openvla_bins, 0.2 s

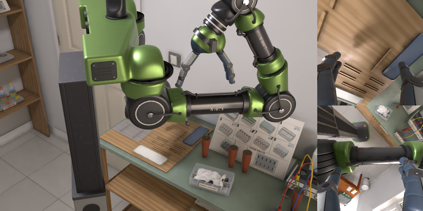R 129 -72 1013, 0 85 53, 98 -11 18, 126, tips 0 -75 146, 12 74 147, -12 74 147. L 90 98 2080, 2 85 52, 99 6 -13, 126, tips 0 75 146, 12 -73 146, -12 -74 147. Base. Camera 2128, 0 -84 -54

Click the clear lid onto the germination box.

128 128 128 128 128 128 255 128 128 128 128 128 128 128 128 128 85 124 132 129 92 106 255 128 128 128 128 128 128 128 128 128 128 128 128
